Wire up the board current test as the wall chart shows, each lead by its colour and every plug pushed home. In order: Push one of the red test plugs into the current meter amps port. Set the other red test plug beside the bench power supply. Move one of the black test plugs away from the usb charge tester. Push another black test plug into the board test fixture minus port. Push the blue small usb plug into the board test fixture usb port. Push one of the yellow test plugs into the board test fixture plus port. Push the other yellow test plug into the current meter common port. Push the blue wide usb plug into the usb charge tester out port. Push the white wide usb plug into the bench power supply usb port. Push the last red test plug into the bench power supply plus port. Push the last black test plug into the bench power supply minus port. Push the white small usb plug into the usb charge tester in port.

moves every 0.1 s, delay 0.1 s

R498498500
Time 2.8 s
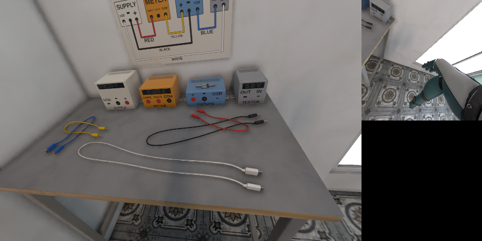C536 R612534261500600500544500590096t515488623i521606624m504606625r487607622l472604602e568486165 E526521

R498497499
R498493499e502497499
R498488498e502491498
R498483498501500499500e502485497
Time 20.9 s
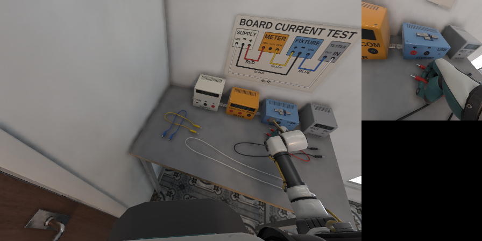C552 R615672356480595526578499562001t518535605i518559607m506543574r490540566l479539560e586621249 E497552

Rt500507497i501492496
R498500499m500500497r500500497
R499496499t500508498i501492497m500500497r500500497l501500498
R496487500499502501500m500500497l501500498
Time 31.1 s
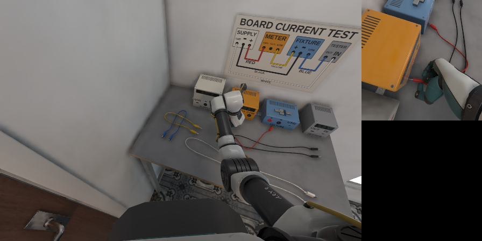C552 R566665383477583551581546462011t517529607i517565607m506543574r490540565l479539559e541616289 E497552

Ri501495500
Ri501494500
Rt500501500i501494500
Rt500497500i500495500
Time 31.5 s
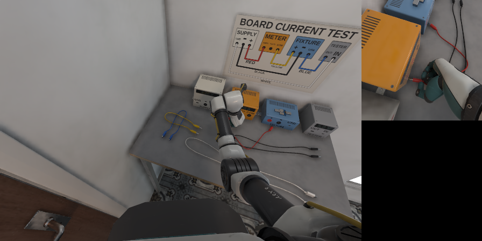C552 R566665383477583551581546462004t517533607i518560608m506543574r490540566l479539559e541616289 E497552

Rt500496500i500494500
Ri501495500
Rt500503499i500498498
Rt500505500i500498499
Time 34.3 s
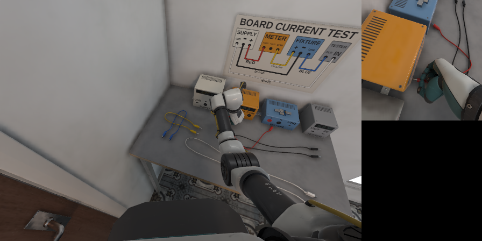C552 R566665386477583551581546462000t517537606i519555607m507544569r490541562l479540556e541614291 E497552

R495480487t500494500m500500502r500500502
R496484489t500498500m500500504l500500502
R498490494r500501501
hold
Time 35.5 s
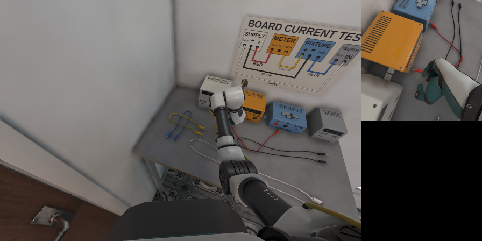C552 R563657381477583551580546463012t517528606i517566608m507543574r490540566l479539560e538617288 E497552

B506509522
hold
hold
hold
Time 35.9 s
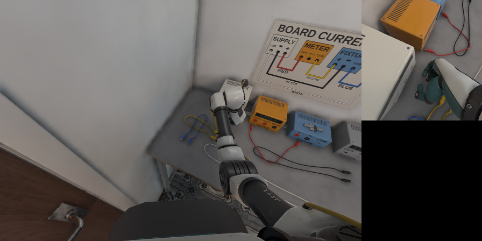C552 R565657380477583551581545462012t517528606i517566608m507543574r490540566l479539560e543618285 E497552

hold
hold
hold
hold
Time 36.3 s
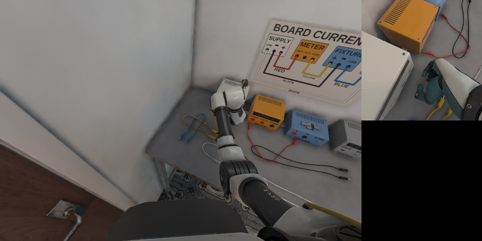C552 R564657381477583551581546462012t517528606i517566608m507543574r490540566l479539560e540617288 E497552

hold
hold
R500498498
R499498499 E495500
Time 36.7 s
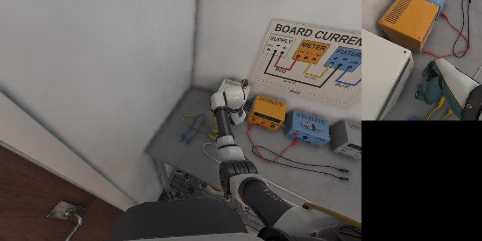C552 R564657381477583551581546462012t517528606i517566608m507543574r490540566l479539560e540618287 E497552

E476499
E445496
E413493
E392491
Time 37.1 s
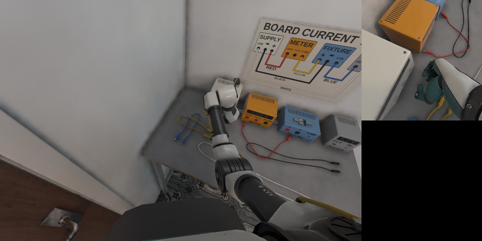C552 R551657386473583549583546469012t517528606i517566608m507543574r490540566l479539560e535618290 E492551

E389491
E406493
E439495
hold
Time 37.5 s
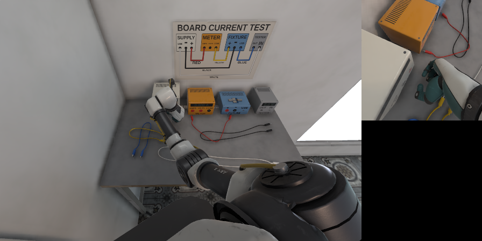C549 R479658393454583532589546509012t517528606i517566608m507543574r490540566l479539560e506618300 E466549

hold
hold
hold
hold
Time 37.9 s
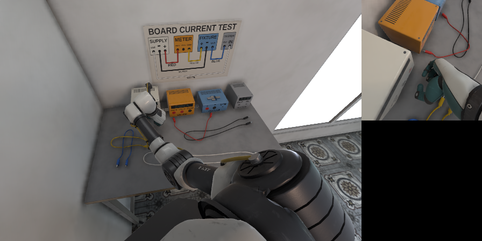C549 R461658390451583527587546518012t517528606i517566608m507543574r490540566l479539560e498618301 E460549

hold
R510499497501499496500t500499500i500502500
R520500495501498491500
R530502493502498486500
R535503492503497484500
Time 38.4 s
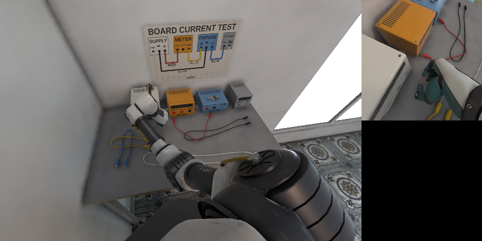C549 R467659389457586527590538520014t517527606i517568608m507543574r490540566l479539560e500620300 E460549

R539504491503497483500
R538503491503497483500
R536503491503497484500
R532503492503497485500
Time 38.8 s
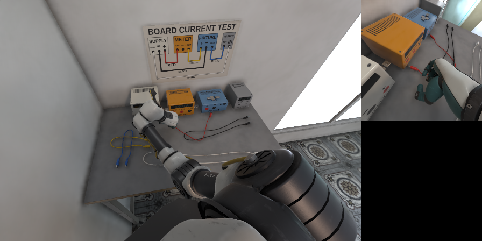C549 R483661386478593529596515525014t517527606i517568608m507543574r490540566l479539560e505624295 E460549

R525502494502498489500
R517501496501499492500
R509499497
R503499498
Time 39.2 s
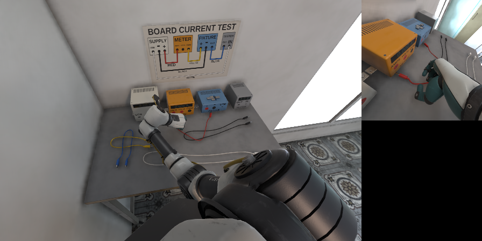C549 R493663384491595531596500528014t517527606i517568608m507543574r490540566l479539560e510627292 E460549

R500498499501500500500
hold
hold
R497503509
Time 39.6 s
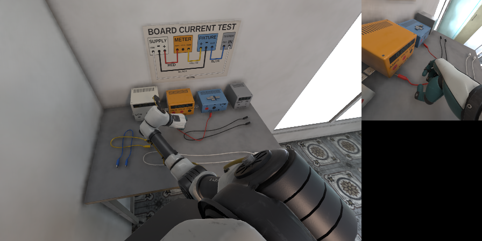C549 R493663384491595531596500528014t517527606i517568608m507543574r490540566l479539560e511628291 E460549

R494508519
R492510526500501500500
R492510525
R494508519500501500500
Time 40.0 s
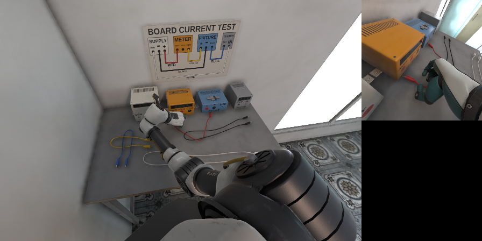C549 R491666392491595531596500527014t517527606i517568608m507543574r490540566l479539560e508624297 E460549

R497507511
R498506505
R499507502
R499507500
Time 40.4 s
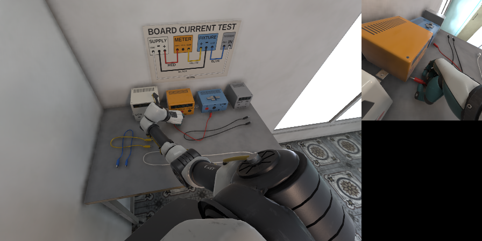C549 R490670397491595531596500527014t517527606i517568608m507543574r490540566l479539560e505620303 E460549

R500507499
R500504499
hold
hold
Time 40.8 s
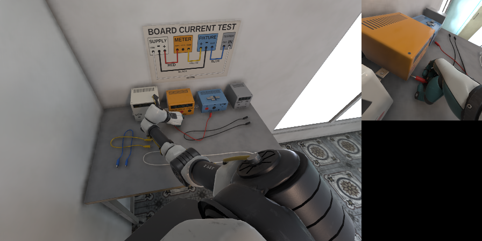C549 R490673398491595531596500527014t517527606i517568607m507543574r490540566l479539560e504620303 E460549

Rt500504500i500495500
hold
hold
Rt500502501i500495501
hold
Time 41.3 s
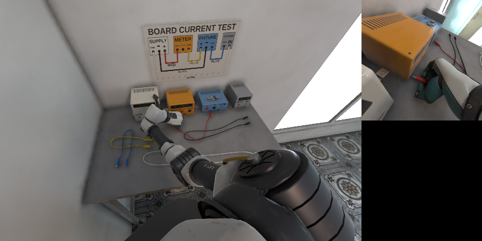C549 R490673398491595531596500527009t517530606i518563607m507543574r490540566l479539560e504620304 E460549

Rt500502500i500495500
Rt500503500i501495500
Rt500503500i501495500
Rt500503500i501495500
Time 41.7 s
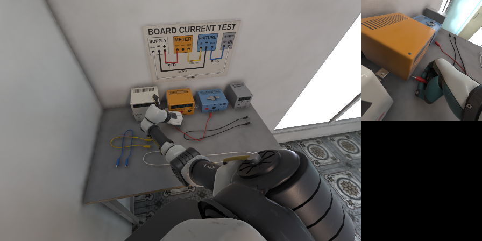C549 R490673398491595531596500527004t518532606i518558608m507543574r490540566l479539560e504620304 E460549

Rt500501499i500499499l500500499
Rt501505497i501496496m500500497r500500498l500500498
Rt501508495i501492494r500500497l501500497
Rt501508496m500500497r500500497
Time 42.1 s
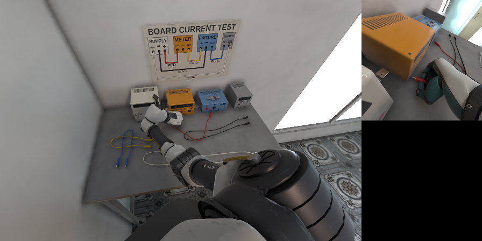C549 R490673398491595531596500527001t518534606i519556607m507544574r490540565l478539559e504620304 E460549

Rt500507497i501492497m500500497r500500497l501501497
R500498498t500508497m500500497r500500497
R500496498i502491496m500500497l500500498
R500491498m500500497r500500497l500500498
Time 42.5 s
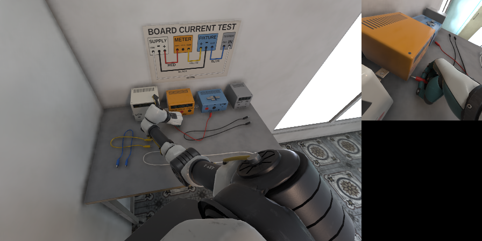C549 R490673398491595531596500527000t518535605i519556607m507544570r490540561l479540555e504620303 E460549

R501480496500501501500t501505497i501494497m500500497l500500498
R502470492499503504500t501503498i500496498m500500497r500501497l500501498
R504473481497506509500m500500497l500501498
R506481472496508513500t501504498r500501498
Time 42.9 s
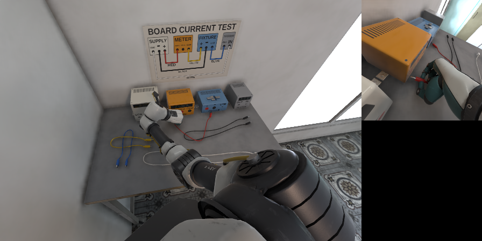C549 R490666396490595531597503525000t518535606i519556608m507544566r490540558l479540553e506621302 E460549

R508488470496509514500t500505498i501494497m500501498r500501499l500501499
R507492475496508514500t500506497i501493496l500501499
R504501488497505510500t500507497i501492496r499501499
R500509501498503505500t501508496i501491495r499501499
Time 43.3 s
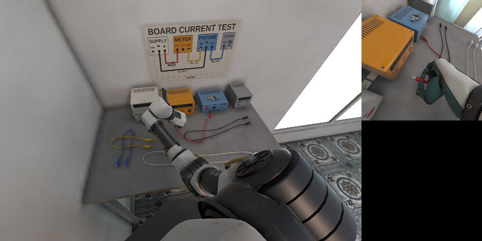C549 R492661385475593528597522513001t518535606i519556608m507545563r490542557l478541551e513626297 E460549

R498509505t501507496i501492496
Rt501504498i501496498r500501499
Rt501503498
Rr500501500
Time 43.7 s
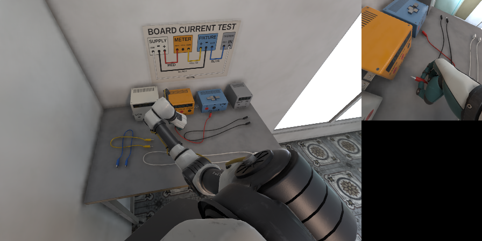C549 R492664386472592527596526510001t518535606i519556608m507545563r490543556l478542551e514625298 E460549

hold
R501498500t500505498i501494497
R500499501t500506497i501493496
R499499503t500508497i501492496
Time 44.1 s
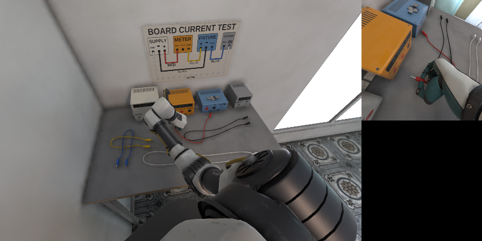C549 R492664386472592527596526510001t518535606i519556608m507545563r490543556l478542551e514625298 E460549

R499499503
R499499503
R499499502
R499498501
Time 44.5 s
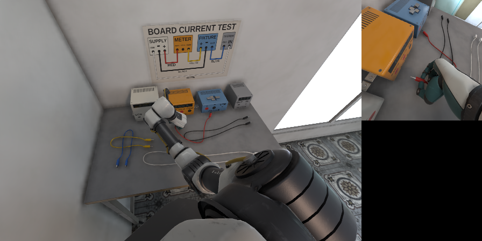C549 R492665388472592527596526510000t517535606i519556608m507545563r490543556l478542551e514625299 E460549

R500498500
hold
hold
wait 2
R498499508501504500500
